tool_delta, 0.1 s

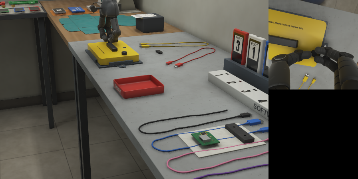R -102 390 1500, -1 100 -1, -45 1 89, 7, tips 0 -16 158, 15 14 160, -15 13 160. Base. Camera 1278, 0 37 93, 100 1 0

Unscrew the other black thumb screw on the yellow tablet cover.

R500500502500500449493t500502500i500498499m500499499 B500500500
